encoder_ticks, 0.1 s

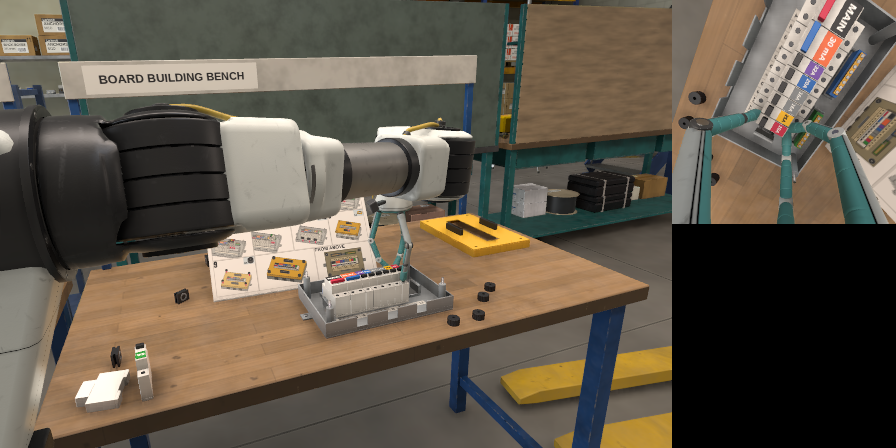R joints 73 71 -71 49 -96 89 157, 501 -666 67, -4 1 -100, 100 0 -4, 28, tips 0 -45 201, 4 7 199, -4 7 199. Torso joints 380. Base. Camera -373 -205 497, 89 -33 -30, -35 -93 -3
2880,2858,1235,2601,958,3066,3831,28,0,-45,201,4,7,199,-4,7,199,380,0,0,2048

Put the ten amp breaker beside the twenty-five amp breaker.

2904,2863,1204,2607,971,3062,3833,13,0,-19,197,-2,-11,195,-2,-2,197,378,0,0,2048
